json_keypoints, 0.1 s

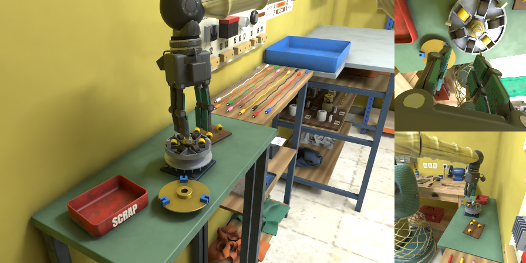R 717 -155 991, -12 12 -99, -63 -78 -2, 40. Camera 473 424 1294, 33 -83 -46, -93 -37 -1
{"arm": {"points": [731.0, -168.9, 1109.4, 735.3, -131.6, 991.5, 697.8, -178.1, 990.6]}}

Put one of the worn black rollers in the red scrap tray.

{"arm": {"points": [735.3, -185.0, 1094.1, 736.0, -146.2, 976.7, 698.5, -192.7, 976.3]}}
